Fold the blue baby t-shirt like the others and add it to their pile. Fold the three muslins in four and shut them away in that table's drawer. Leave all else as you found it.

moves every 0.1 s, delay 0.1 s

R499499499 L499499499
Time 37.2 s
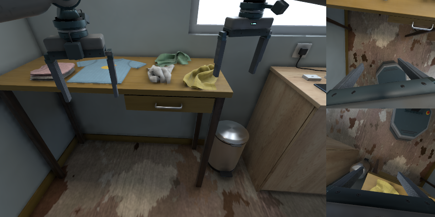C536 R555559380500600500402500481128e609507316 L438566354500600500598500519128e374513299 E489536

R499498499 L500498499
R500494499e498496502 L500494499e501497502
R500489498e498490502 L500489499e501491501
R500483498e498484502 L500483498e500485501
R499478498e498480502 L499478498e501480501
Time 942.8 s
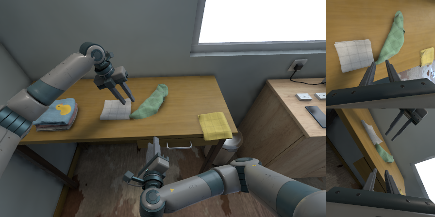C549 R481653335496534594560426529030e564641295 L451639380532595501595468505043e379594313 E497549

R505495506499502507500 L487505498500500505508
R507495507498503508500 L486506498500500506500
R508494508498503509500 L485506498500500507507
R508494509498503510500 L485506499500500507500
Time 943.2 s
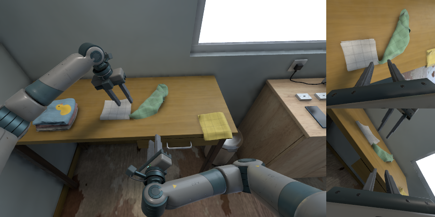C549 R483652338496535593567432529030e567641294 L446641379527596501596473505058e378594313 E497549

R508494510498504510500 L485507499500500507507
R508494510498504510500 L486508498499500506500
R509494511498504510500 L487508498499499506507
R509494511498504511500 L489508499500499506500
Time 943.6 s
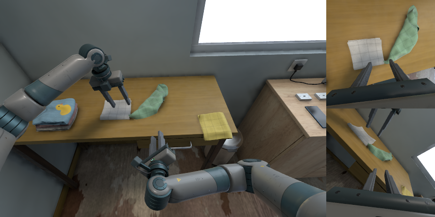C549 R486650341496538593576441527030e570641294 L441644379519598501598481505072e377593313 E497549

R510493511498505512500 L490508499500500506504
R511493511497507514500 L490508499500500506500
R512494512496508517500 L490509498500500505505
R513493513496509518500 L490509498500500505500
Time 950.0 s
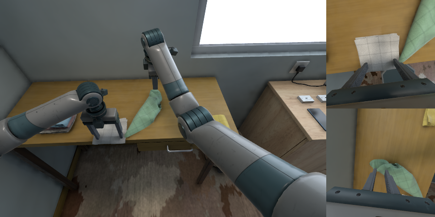C549 R482635405499598522505522402030e519606323 L431662345500600500600500505096e362602295 E497549

L502500481 B515500500
L502500482 B515501500
L502500482 B514501501
L502500483 B512500501
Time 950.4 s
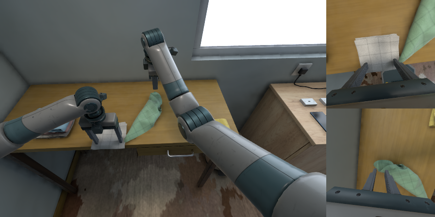C549 R482635405499598522505522402030e519606323 L431662338500600500600500505096e360603292 E497549

L502500485 B510500500
L502500487 B508500500
L501500490 B506500500
hold
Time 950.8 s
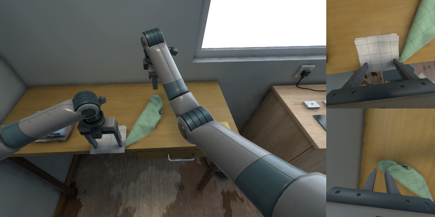C549 R482635405499598522505522402030e519606322 L432662333500600500600500505096e359603290 E497549

hold
hold
L501500498
hold
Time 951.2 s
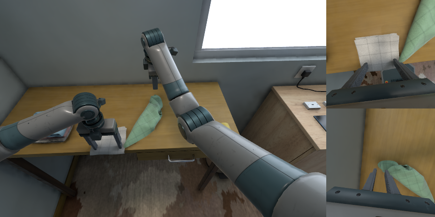C549 R482635405499598522505522402030e519606323 L432662332500600500600500505096e359603290 E497549

hold
hold
hold
R501505503501499504500e508502502 L501499499
R500513507502498507500e515506502
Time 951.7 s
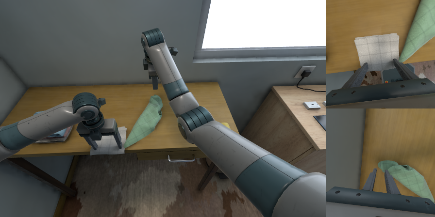C549 R482635405499598522505522402030e519606323 L432662332500600500600500505096e359603290 E497549

R500520511502498510500e518510500
R499522512502498512500
R499521512503497513500
R499519510503497512500
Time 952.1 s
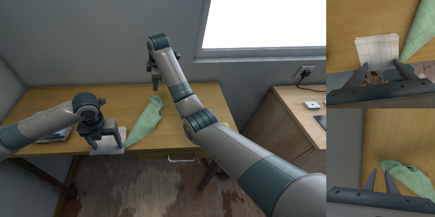C549 R481640408489597523505524403030e524609322 L432661332500600500600500505096e359603290 E497549

R499513506502498508500
R500505503
hold
hold
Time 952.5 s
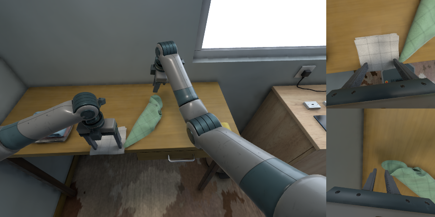C549 R481646411479594525505526404030e526612321 L432661332500600500600500505096e359603290 E497549

hold
R501500499501497499500
R501500499502494498503
R501500499503489496500
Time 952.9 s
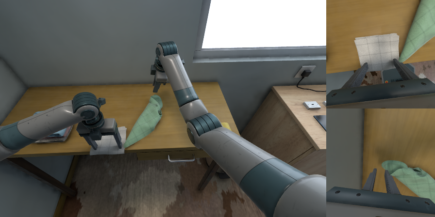C549 R481646411479594525507527404031e527612321 L432661332500600500600500505096e359603290 E497549

R502500500504486494500
R502501500505483492500
R502501500506481492504
R501501500507479491500
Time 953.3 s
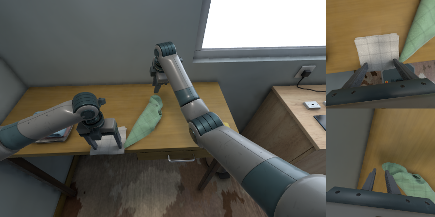C549 R481646412482595526525530408037e528612322 L432661332500600500600500505096e359603290 E497549

R501501500507478491500
R501502499507478491500
R502503499506478491504
R502503499506478491500
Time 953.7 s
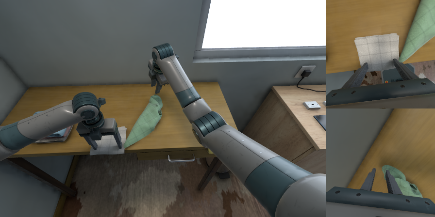C549 R481647412485594530551533420041e531612322 L432661332500600500600500505096e359603290 E497549

R502503499506478491500
R501503499506478491500
R501503499505478490504
R502503499505478490500
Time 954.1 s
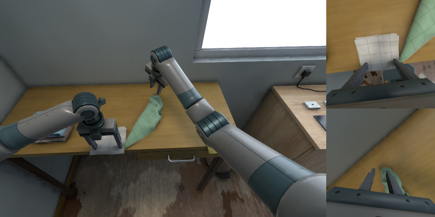C549 R481649412487594532573531439045e535613323 L432661332500600500600500505096e359603290 E497549

R502504499504478490500
R502505499504478490500
R502505499504479490504
R502505499504479490500
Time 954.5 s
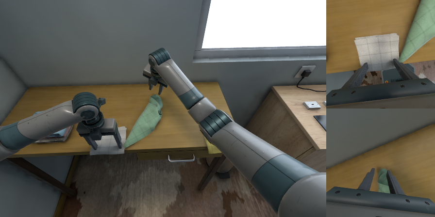C549 R482651412490593534590523462049e538612324 L432661332500600500600500505096e359603290 E497549

R501505498504479490500
R501505498504480491500e503499501
R502505499503482492503
R502504499503485493500
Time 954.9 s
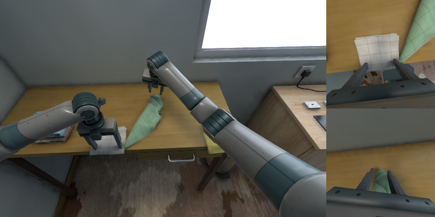C549 R482653412493593537598513486052e540612324 L432662332500600500600500505096e359603290 E497549

R501503499502489495500
R501501499502493497500
hold
hold
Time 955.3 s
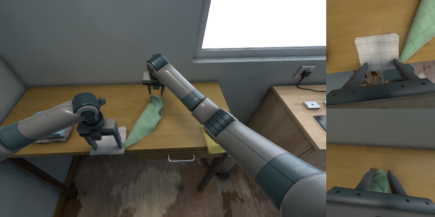C549 R482654412494592538600507499052e542612324 L432662332500600500600500505096e359603290 E497549

hold
R501504499498501497500
R502508500496501495500
R501511500497501495500
R501512501498501497497
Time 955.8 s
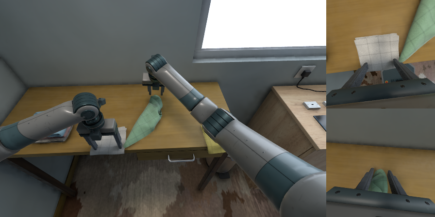C549 R482656412496593536600505499052e540611325 L431662332500600500600500505096e359603290 E497549

R502512500
R502509499500500500500
R501505498
hold
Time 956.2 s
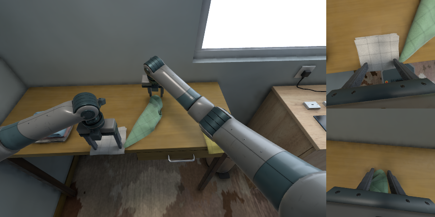C549 R482660412499594535600502498049e538610325 L432662332500600500600500505096e359603290 E497549

hold
R501499499500500500491
hold
R501500499
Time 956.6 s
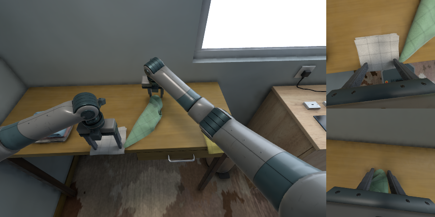C549 R482661412499594535600502498047e538611325 L432662332500600500600500505096e359603290 E497549

hold
hold
hold
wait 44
R501499499500500500490
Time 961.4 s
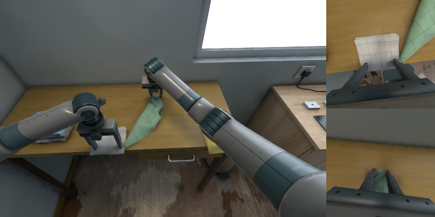C549 R482661412499594535600502498040e538611325 L432662332500600500600500505096e359603290 E497549

hold
hold
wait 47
R501499499500500501490
hold
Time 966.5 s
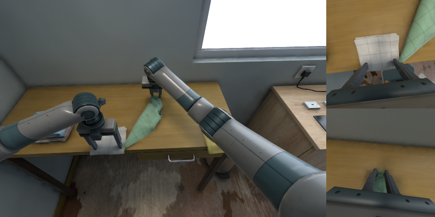C549 R482661412499594535600502498030e538611325 L432662332500600500600500505096e359603290 E497549

hold
hold
hold
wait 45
R501499499500500500490
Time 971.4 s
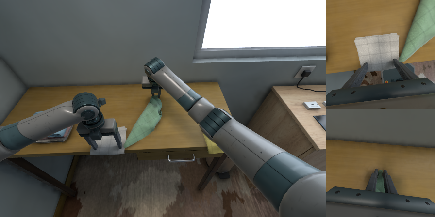C549 R482661412498594535600502498020e538611325 L432662332500600500600500505096e359603290 E497549

R501499499500500500490
R501499499500500500491
R501499499
R501499499500500500495
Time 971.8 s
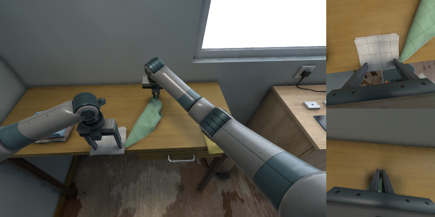C549 R482661412499594535600502498010e538611325 L432662332500600500600500505096e359603290 E497549

R501499499500500500495
hold
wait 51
R501492497500501500500
R502483494500503501500
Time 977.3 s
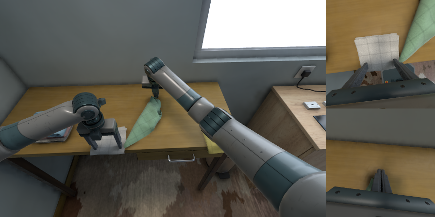C549 R482661412499594535600502498002e538611325 L432662332500600500600500505096e359603290 E497549

R502472491499505502500
R503465489498506502500
R504463487497508503500
R504465487497511504500
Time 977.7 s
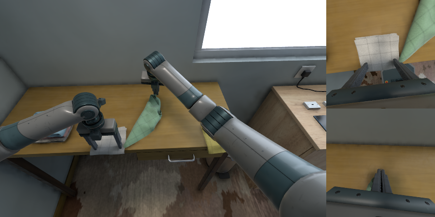C549 R482652409499594534600504492002e539610326 L432662332500600500600500505096e359603290 E497549

R504468486496513505500
R504469486496513506500
R504471485496513506500
R505473485496513506500e494498501
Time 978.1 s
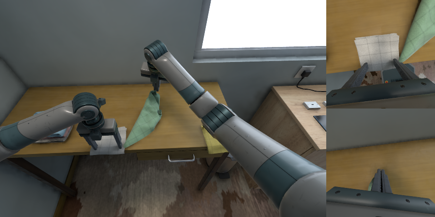C549 R484641405497595530597510478002e540608327 L432662332500600500600500505096e359603290 E497549

R505477485496513506500
R505480486496513505500
R504484487496512504500
R504488489497509503500
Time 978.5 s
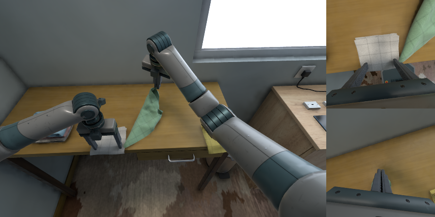C549 R485633400495596526592515463002e539608326 L432662332500600500600500505096e359603290 E497549

R503493493498506502500
hold
hold
hold
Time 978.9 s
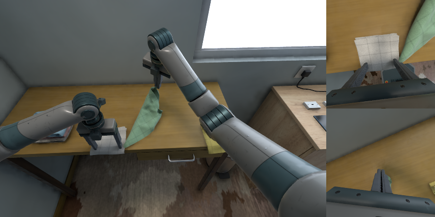C549 R485631398494597525588516456002e538608326 L432662332500600500600500505096e359603290 E497549

R501495497501502502500
R502490494502504504500
R503484491503508506500
R504480488504510508500
R504476486505513509500e508508496
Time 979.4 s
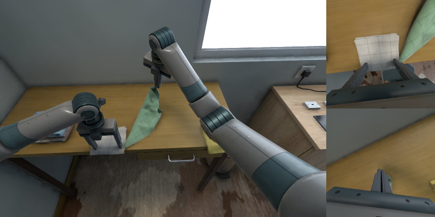C549 R486628397492596527586520452002e539610325 L432662332500600500600500505096e359603290 E497549

R504473484505514510500e517504499
R504472483505515511500e523500502
R503472482505515512500e525498503
R503473481505515512500e524499502
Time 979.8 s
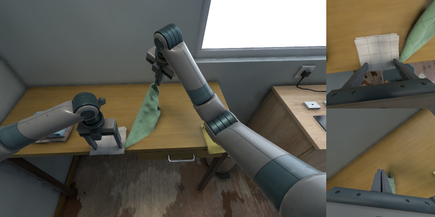C549 R487620392486593535574533441002e543612324 L432662332500600500600500505096e359603290 E497549

R502473480504515513500e521500501
R502474480504514514500e517502499
R501475480504513515500e513505497
R502476480504512515500e510508495
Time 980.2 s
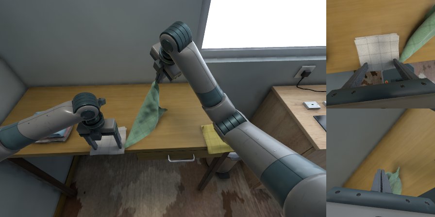C549 R487611386479588543556547432002e551612325 L431662332500600500600500505096e359603290 E497549

R502476480504512515500e508508494
R502476479504512515500e508506495
R502475477504512515500e510504496
R501473474504511515500e512501499
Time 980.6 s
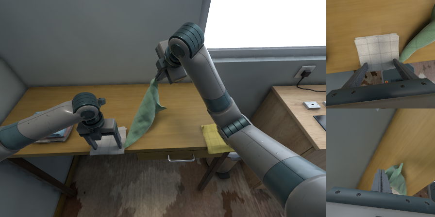C549 R487603379471581552536559428002e554615323 L431662332500600500600500505096e359603290 E497549

R500471471505510515500e513498501
R497469467505508515500e514494504
R494470466505507514500e513488507
R493473468504505511500e512484510
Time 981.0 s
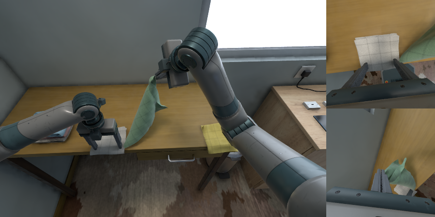C549 R487593370464571560516568429002e558615323 L431662332500600500600500505096e359603290 E497549

R493478474503504508500e510484511
R496486483502502505500e507488507
hold
hold
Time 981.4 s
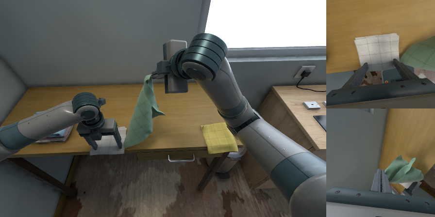C549 R485586361461564566504573431002e561610326 L431662332500600500600500505096e359603290 E497549

hold
hold
hold
hold
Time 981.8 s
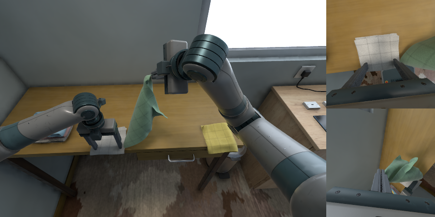C549 R484585361460564566504573431002e562609326 L431662332500600500600500505096e359603290 E497549

hold
hold
hold
hold
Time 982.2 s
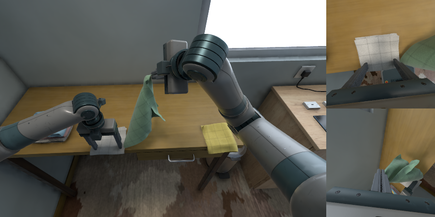C549 R484585361460564566504573431002e562609326 L431662332500600500600500505096e359603290 E497549

hold
hold
hold
hold
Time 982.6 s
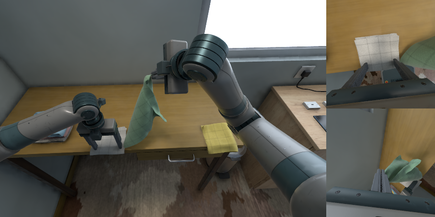C549 R484585361460564566504573431002e562609326 L431662332500600500600500505096e359603290 E497549

hold
hold
hold
hold
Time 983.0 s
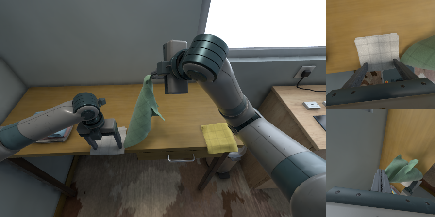C549 R484585361460564566504573431002e562609326 L431662332500600500600500505096e359603290 E497549

hold
hold
hold
hold
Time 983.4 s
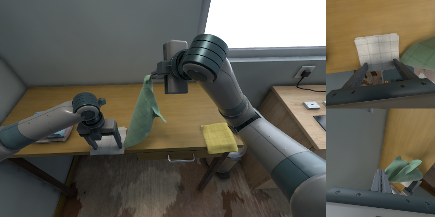C549 R484585361460564566504573431002e562609326 L431662332500600500600500505096e359603290 E497549

hold
hold
hold
hold
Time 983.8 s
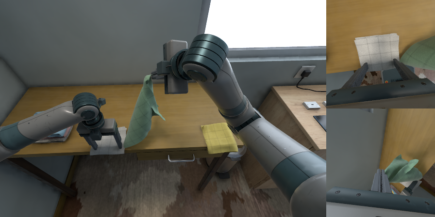C549 R484585361460564566504573431002e562609326 L431662332500600500600500505096e359603290 E497549

hold
hold
hold
hold
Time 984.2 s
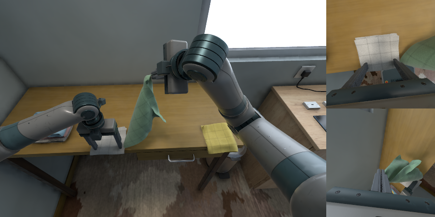C549 R484585361460564566504573431002e562609326 L431662332500600500600500505096e359603290 E497549

hold
hold
hold
hold
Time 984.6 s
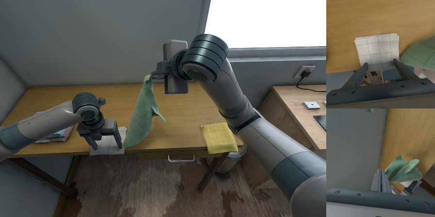C549 R484585361460564566504573431002e562609326 L431662332500600500600500505096e359603290 E497549

hold
hold
hold
hold
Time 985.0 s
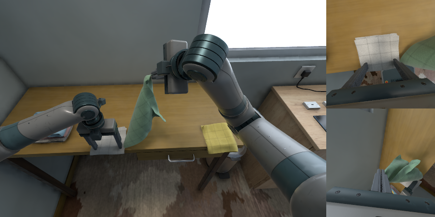C549 R484585361460564566504573431002e562609326 L431662332500600500600500505096e359603290 E497549

hold
L501489500500500500495
L501479501500500500490
L500471502500498499500
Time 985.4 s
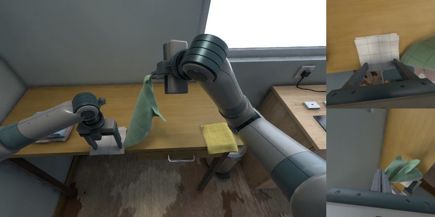C549 R484585361460564566504573431002e562609326 L431661332500600500600500505091e359603290 E497549

L500471503499495497500
L500472505498491493500
L501475507497486490492
L501477509496483488500
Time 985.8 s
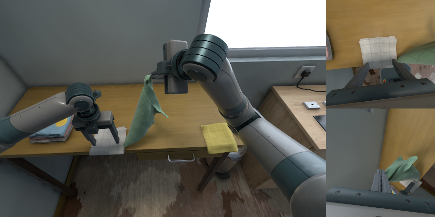C549 R484585361460564566504573431002e561609326 L431652334504600499599496510086e357599291 E497549

L501479511496481487495
L501481512496481487500
L501482513496481487495
L501484514496481487500
